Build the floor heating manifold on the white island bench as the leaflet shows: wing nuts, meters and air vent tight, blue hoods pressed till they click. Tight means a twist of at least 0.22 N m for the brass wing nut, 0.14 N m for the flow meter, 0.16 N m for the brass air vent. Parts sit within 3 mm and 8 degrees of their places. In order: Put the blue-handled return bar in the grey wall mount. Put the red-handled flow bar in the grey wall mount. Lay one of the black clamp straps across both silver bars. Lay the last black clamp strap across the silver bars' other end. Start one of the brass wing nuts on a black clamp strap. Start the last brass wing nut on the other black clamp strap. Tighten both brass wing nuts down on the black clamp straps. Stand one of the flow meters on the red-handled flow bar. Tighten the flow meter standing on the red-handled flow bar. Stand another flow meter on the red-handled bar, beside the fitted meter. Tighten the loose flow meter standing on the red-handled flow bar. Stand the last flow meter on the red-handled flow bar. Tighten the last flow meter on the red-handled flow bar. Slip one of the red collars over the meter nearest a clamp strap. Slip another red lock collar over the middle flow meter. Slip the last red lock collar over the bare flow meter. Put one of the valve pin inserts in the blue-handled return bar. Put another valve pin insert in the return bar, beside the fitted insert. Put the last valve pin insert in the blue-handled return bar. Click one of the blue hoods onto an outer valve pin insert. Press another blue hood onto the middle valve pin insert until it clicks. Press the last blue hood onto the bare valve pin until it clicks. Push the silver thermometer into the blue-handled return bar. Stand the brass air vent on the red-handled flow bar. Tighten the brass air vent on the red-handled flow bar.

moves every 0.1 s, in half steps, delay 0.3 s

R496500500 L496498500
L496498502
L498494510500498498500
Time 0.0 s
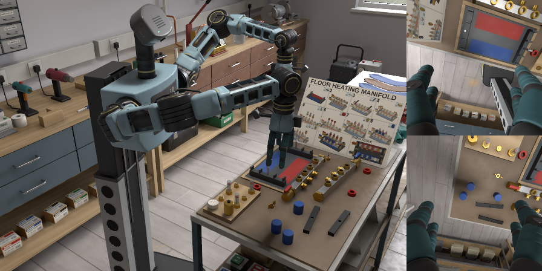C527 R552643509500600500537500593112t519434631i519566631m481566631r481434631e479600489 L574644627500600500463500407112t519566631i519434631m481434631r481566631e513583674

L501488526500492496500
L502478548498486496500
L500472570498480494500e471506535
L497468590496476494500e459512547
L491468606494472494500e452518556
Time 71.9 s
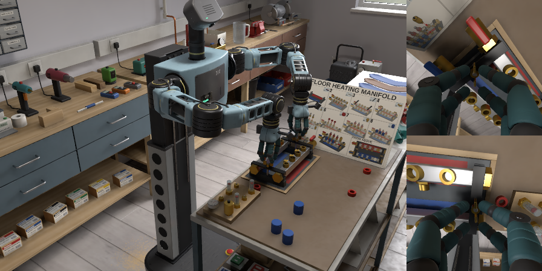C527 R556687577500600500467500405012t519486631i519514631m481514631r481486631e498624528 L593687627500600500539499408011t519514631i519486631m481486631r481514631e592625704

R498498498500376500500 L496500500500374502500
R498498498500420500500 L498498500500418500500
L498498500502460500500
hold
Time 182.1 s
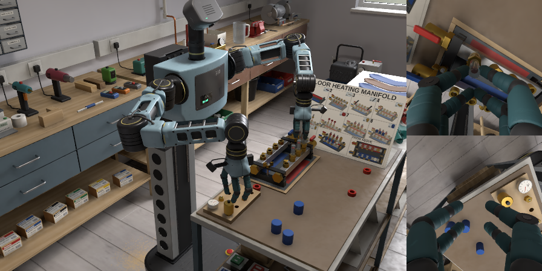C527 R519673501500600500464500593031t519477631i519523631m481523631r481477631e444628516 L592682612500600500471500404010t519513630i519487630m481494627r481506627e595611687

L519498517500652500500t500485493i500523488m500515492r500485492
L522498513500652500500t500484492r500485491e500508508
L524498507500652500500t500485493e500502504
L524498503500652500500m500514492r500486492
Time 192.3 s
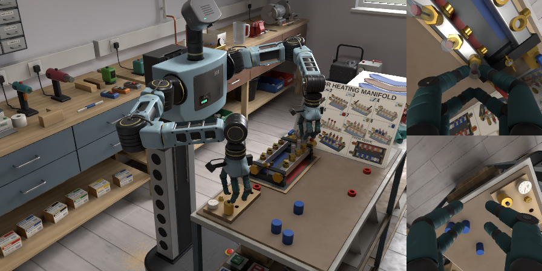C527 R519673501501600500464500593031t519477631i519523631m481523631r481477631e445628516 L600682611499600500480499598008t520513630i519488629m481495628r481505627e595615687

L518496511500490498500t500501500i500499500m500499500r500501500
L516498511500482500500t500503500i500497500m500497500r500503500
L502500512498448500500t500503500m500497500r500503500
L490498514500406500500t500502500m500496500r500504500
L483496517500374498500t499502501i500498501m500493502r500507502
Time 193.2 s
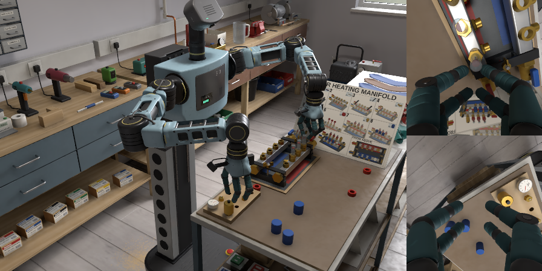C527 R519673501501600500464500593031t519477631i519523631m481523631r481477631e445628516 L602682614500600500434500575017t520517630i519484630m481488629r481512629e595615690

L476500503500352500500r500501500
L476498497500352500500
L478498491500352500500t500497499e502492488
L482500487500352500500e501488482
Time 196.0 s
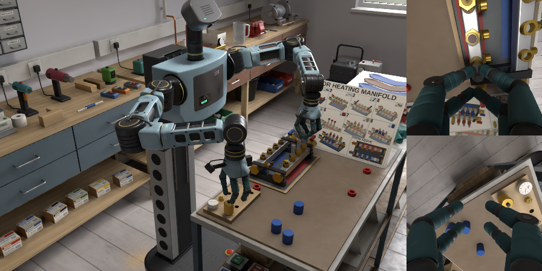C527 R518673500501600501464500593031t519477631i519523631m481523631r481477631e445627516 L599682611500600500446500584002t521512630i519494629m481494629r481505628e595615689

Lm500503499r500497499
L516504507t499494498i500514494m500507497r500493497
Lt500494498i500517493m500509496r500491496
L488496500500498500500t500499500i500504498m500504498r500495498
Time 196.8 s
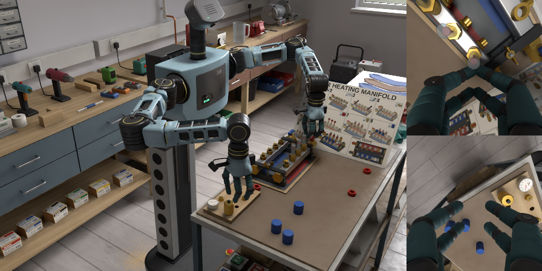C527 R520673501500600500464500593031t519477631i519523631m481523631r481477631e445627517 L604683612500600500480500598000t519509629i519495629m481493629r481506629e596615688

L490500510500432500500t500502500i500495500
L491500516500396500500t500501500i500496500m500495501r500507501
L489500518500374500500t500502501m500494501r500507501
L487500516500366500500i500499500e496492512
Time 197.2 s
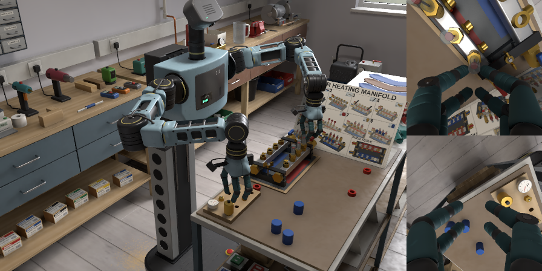C527 R519673501501600500464500593031t519477631i519523631m481523631r481477631e444627516 L602682612500600500470500595017t519516630i519484631m481489629r481510629e595615688

L482498515500364500500
R498498502 L478498511500364500500
L478498507500362500500t500499500
L476500503500362502500
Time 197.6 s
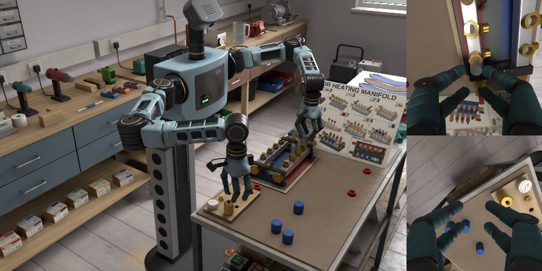C527 R519673501500600500464500593031t519477631i519523631m481523631r481477631e444628516 L600683615500600500418500557021t519518631i519481631m481484630r481517630e595614690

L478500499500362502500e500490494
L482500497500384500500t499500500i500505500m500502501r500497501
L488500498500422500500
L494500500500458500500i500505500m500503501r500497501
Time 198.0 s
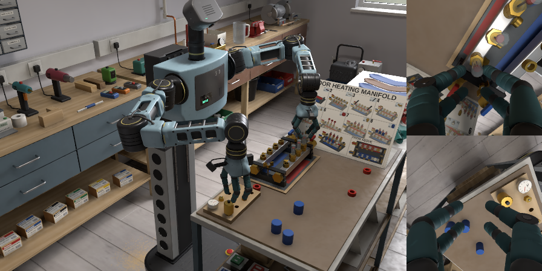C527 R519673501500600500464500593031t519477631i519523631m481523631r481477631e445628516 L597682615500600500401500485022t519519631i519481631m481483630r481518630e595614691

L496498500500482500500t500499500i500502500m500501500r500499500
L502498502500516500500t501492497i500510496m500509496r500490496
L508498506500562500500t501482493i500524488m500523489r500476488
L516500507500604500500t500474487i500535477m500534478r500465477
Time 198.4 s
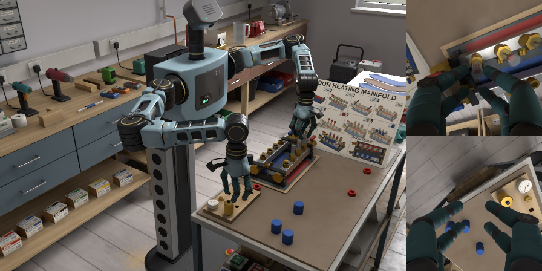C527 R519673501500600500464500593031t519477631i519523631m481523631r481477631e445628516 L595683615500600500417500445018t518519631i519485631m481485631r481515631e595613690

L520500507500630500500t500473485i500534475m500530478r500470478
L522498505500640500500i500534476m500528480r500472480e502506498
L522498503498644500500t500474487i500532477m500527481r500473481e502504494
L522498499498644500500i500532478m500526482r500474482e502502492
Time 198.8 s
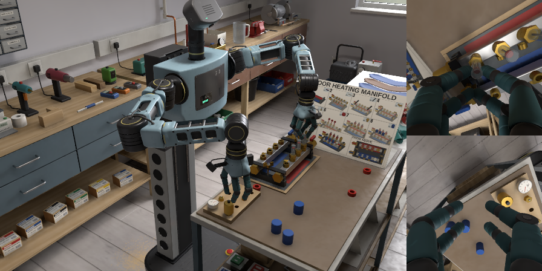C527 R519673501500600500464500593031t519477631i519523631m481523631r481477631e445628516 L596683615500600500403500475009t519516630i519491629m481495627r481505627e595614691

L522498495498644500500t499475488e502502490
L520498493500644500500
L518498489500646500500t499476488i500531479m500525483r500475483
L516498491500622500500
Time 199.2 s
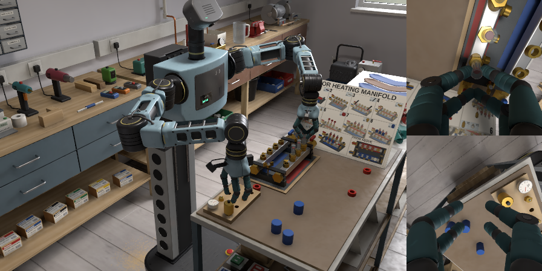C527 R519673501501600500464500593031t519477631i519523631m481523631r481477631e444627516 L599683614500600500414500551009t519515630i519491629m481495627r481505627e595614690

L512498498498580500500t499477489i501531480m500524484r500476484
Lt499478489i501530480m500524485
hold
Lt499479490i501530481m500523486r500478486
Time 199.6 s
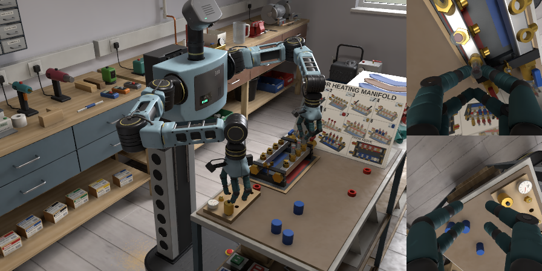C527 R519673501501600500464500593031t519477631i519523631m481523631r481477631e445627516 L601683611500600501470499595009t519515630i519490630m481495627r481505627e596616687

Lt499480490i501530481m500522486
Lt499485493i501523487m500517490r500483490
L508498508500498498500t500495498i500508497m500506497r500494497
L508498508500496498500t500501500i500499500m500499500r500501500
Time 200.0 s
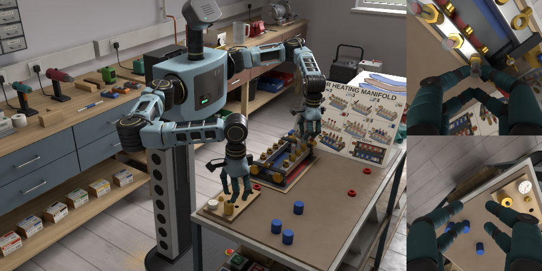C527 R519673501501600500464500593031t519477631i519523631m481523631r481477631e445627516 L601683611500600500480500598009t519515630i519489630m481495627r481505627e596616687

L508498508500494500500t500503500i500497500m500497500r500503500
L506500508500486500500t500505500i500496500m500495500r500504500
L498500512500456500500t499509501i500490500m500488502r500512502
L493498516500420500500t499506501m500487503r500513503e498496508
L489498520500390500500m500489503r500512503e496490514
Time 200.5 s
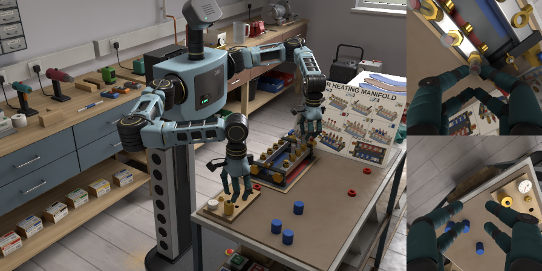C527 R520673501500600500464500593031t519477631i519523631m481523631r481477631e445627516 L602683612500600500478500598014t519516630i519486631m481492628r481507628e596616688

L487498520500372500500m500493502r500508502
L483500517500364500500m500496501
L480500515500362500500m500497500
L478500511500360500500m500498500r500502500
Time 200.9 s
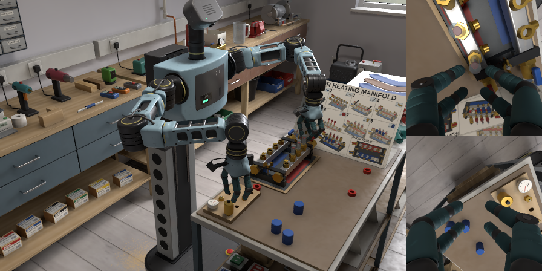C527 R519673501501600500464500593031t519477631i519523631m481523631r481477631e444627516 L601682614500600500440500580030t518523631i519477631m481480630r481520630e595615690

L478502507500368500500e498492500
L482520503500402502500e502502492
L490538502e504510488
L494550502e504514490
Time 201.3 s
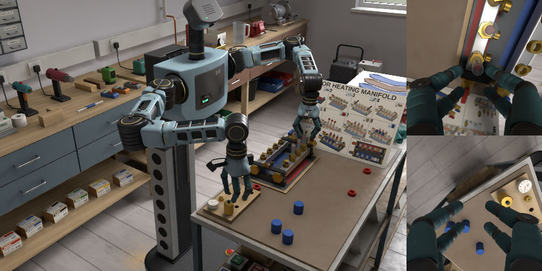C527 R519673501500600500464500593031t519477631i519523631m481523631r481477631e445627516 L599683616501600500401501517031t518523631i519476631m481477631r481523631e595614692

L498550502500494500500t500496500i500504500m500505500r500495500e504514492
L498536502e504516490
Lt500496500e502508496
L500508504t500501500i500504500m500505500r500495500
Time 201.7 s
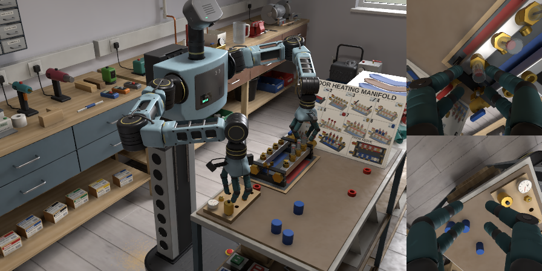C527 R519673501500600500464500593031t519477631i519523631m481523631r481477631e445627516 L597688616500600500401500484031t518523631i519476631m481477631r481524631e595616690

Li500504500m500505500r500495500
Li500504500
Lt500499500i500499500m500501500r500499500
Lt500491498i500509497m500510496r500490496
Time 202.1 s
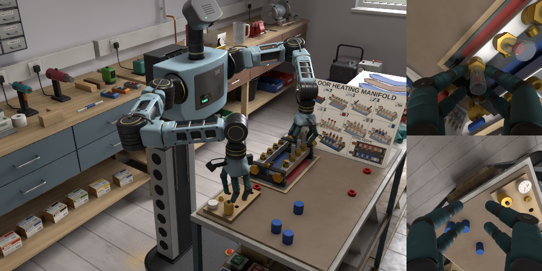C527 R519673501501600500464500593031t519477631i519523631m481523631r481477631e445628516 L596692616500600500401500484025t518523631i519481631m481482631r481518631e595617690

Lt500481493i500523489m500523488r500476488
Lt500472487i500536478m500535477r500465477
Lt500471485i500535476m500530478r500470478
Lt500471486i500535476r500472479
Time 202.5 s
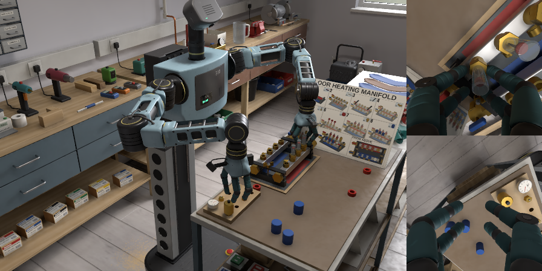C527 R519673501500600500464500593031t519477631i519523631m481523631r481477631e445628516 L597692616500600500401500484021t518522631i519485630m481489630r481512630e595617690

Lm500528480r500472480
Li500535476
L502498502500504500500
L508500502500530500500
L512500502500562500500
L516500501498586500500
L518500499498598500500
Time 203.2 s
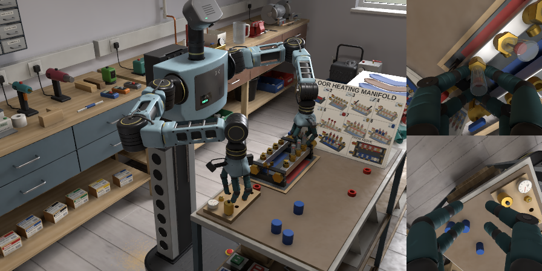C527 R519673501501600500464500593031t519477631i519523631m481523631r481477631e445628516 L597692616500600500401500485017t518520630i519487629m481495627r481505627e595617690

L516498499498596500500
L514498500500588500500
L512498500500574500500e502498490
L510498500500562500500e502498488
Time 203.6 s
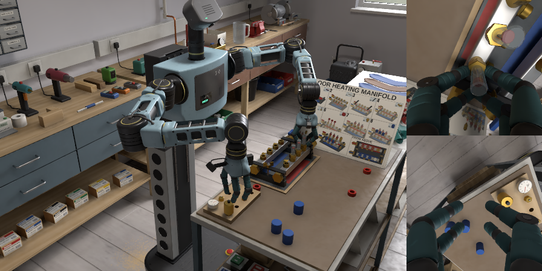C527 R519673501501600500464500593031t519477631i519523631m481523631r481477631e445628516 L599692615500600500404500529017t519520630i519487629m481495627r481505627e595618690

L506498502500544500500e500494496
L504498504500530500500t500478491i500529484m500522486r500478486
L504498506500514500500t500493498i500511496m500508496r500492496
L502498508500504500500t500501500i500499500m500499500r500501500
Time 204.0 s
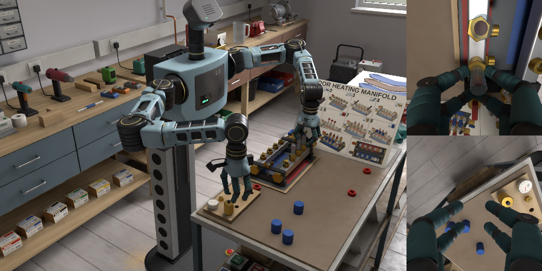C527 R519673501501600500464500593031t519477631i519523631m481523631r481477631e444627516 L600692614500600500423500564017t519520630i519487629m481495627r481505627e596617689

L502500508500496500500t500503500i500497500m500497500r500503500
L500500508500492500500t500504500i500497500m500496500r500504500
L498500506500488500500i500498499
L498500504500488500500t500501500
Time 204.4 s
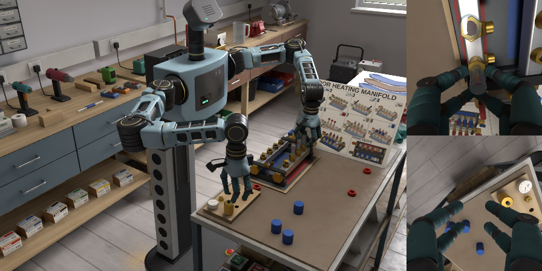C527 R519673501500600500464500593031t519477631i519523631m481523631r481477631e445628516 L601692614500600500429500570021t519521630i519485630m481494627r481507628e596617689

Lt500497500
Li500499500m500498500r500502500
L498498502t500499500i500497501m500491502r500509502
Li500496502m500489503r500510503
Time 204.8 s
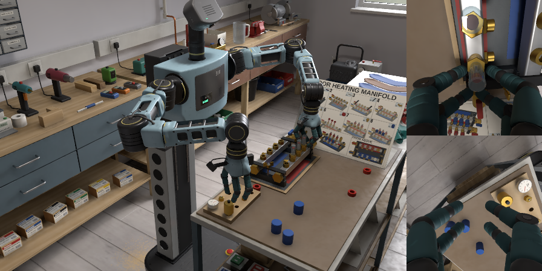C527 R519673501500600500464500593031t519477631i519523631m481523631r481477631e445628516 L601692615500600500425500566026t519524630i519482629m481491627r481510627e596617689

Li500496501
Lm500494502r500506502
L498500502500498500500t500501501i500498500m500496501r500504501
L498500502500496500500m500497501r500504501
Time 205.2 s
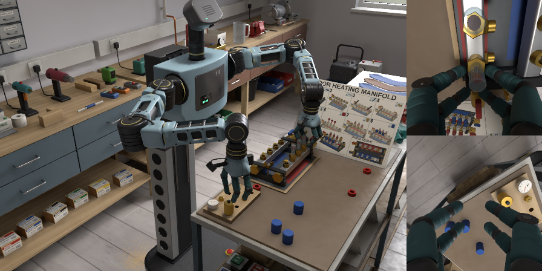C527 R519673501500600500464500593031t519477631i519523631m481523631r481477631e445628516 L601692615500600500424500565027t519522630i519480630m481483629r481517629e595617689

L498500502500494500500
L498500502500494500500
L494498504500478500500m500499500
L488498504500448500500m500499500
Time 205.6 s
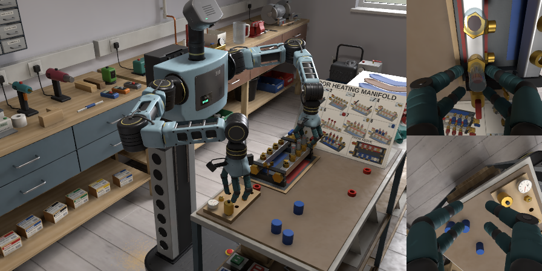C527 R519673501500600500464500593031t519477631i519523631m481523631r481477631e445628516 L601692615500600500423500564030t519524631i519477631m481478631r481522631e596617689

L482498507500418498500
L478500507500398498500
L478500505500388500500
L480500503500384500500e500492500
